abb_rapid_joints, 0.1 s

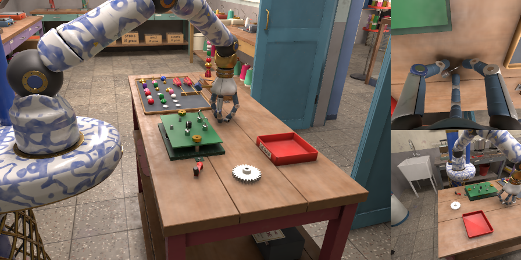R joints -7 54 23 76 -22 55 -21, 586 208 865, 0 1 -100, 57 82 1, 29, tips 0 -22 147, 20 12 147, -20 11 147. Torso joints 543. Base. Camera 219 -740 1300, 25 87 -44, 96 -27 2
MoveAbsJ [-7.2,53.9,23.5,75.9,-22.2,54.6,-20.7], vmax, fine, tool0;
g_MoveTo 29.4;
Set_thumb [0.0,-22.5,146.6];
Set_index [20.0,11.7,146.5];
Set_middle [-19.5,11.2,146.8];
Set_torso [543.3];
Set_base [0.0,0.0,0.0];

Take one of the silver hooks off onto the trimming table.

MoveAbsJ [-7.2,54.0,23.5,75.8,-22.1,54.6,-20.8], vmax, fine, tool0;
g_MoveTo 20.8;
Set_thumb [0.0,-17.6,146.6];
Set_index [16.0,9.3,146.5];
Set_middle [-14.9,8.4,146.8];
